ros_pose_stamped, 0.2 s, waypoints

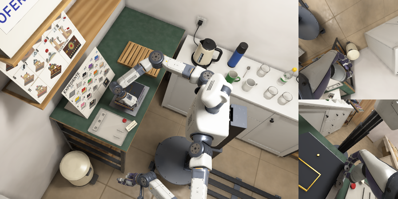R 504 -128 90, -1 2 -100, -100 9 1, 16, tips 15 32 123, 24 63 125, 5 62 125, -10 40 59, -21 40 54. L 463 403 159, 95 -3 -31, 31 1 95, 10, tips 15 -34 124, 24 -59 125, 7 -60 125, -10 -40 66, -21 -39 59. Camera 398 645 1703, -1 -46 -89, -98 -17 10
right_pose: {position: {x: 0.5044, y: -0.1283, z: 0.0903}, orientation: {x: -0.675, y: 0.738, z: 0.012, w: 0.005}}
right_gripper: {position: 0.0161}
right_thumb: {thumb_x: 0.0147, thumb_y: 0.0317, thumb_z: 0.1234}
right_index: {index_x: 0.0239, index_y: 0.0635, index_z: 0.1249}
right_middle: {middle_x: 0.0055, middle_y: 0.0622, middle_z: 0.1246}
right_ring: {ring_x: -0.0097, ring_y: 0.0399, ring_z: 0.0594}
right_little: {little_x: -0.0210, little_y: 0.0403, little_z: 0.0539}
left_pose: {position: {x: 0.4627, y: 0.4034, z: 0.1591}, orientation: {x: 0.574, y: 0.570, z: 0.405, w: 0.427}}
left_gripper: {position: 0.0099}
left_thumb: {thumb_x: 0.0152, thumb_y: -0.0344, thumb_z: 0.1244}
left_index: {index_x: 0.0235, index_y: -0.0591, index_z: 0.1251}
left_middle: {middle_x: 0.0066, middle_y: -0.0596, middle_z: 0.1251}
left_ring: {ring_x: -0.0100, ring_y: -0.0403, ring_z: 0.0656}
left_little: {little_x: -0.0212, little_y: -0.0389, little_z: 0.0593}

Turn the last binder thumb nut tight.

right_pose: {position: {x: 0.5037, y: -0.1300, z: 0.0893}, orientation: {x: -0.478, y: 0.878, z: 0.015, w: 0.011}}
right_gripper: {position: 0.0013}
right_thumb: {thumb_x: 0.0167, thumb_y: 0.0467, thumb_z: 0.1184}
right_index: {index_x: 0.0219, index_y: 0.0555, index_z: 0.1219}
right_middle: {middle_x: 0.0054, middle_y: 0.0545, middle_z: 0.1217}
right_ring: {ring_x: -0.0097, ring_y: 0.0404, ring_z: 0.0581}
right_little: {little_x: -0.0211, little_y: 0.0408, little_z: 0.0519}
left_pose: {position: {x: 0.4628, y: 0.4029, z: 0.1596}, orientation: {x: 0.574, y: 0.570, z: 0.406, w: 0.426}}
left_gripper: {position: 0.0098}
left_index: {index_x: 0.0235, index_y: -0.0589, index_z: 0.1251}
left_middle: {middle_x: 0.0065, middle_y: -0.0604, middle_z: 0.1252}
left_ring: {ring_x: -0.0101, ring_y: -0.0402, ring_z: 0.0654}
left_little: {little_x: -0.0209, little_y: -0.0389, little_z: 0.0594}
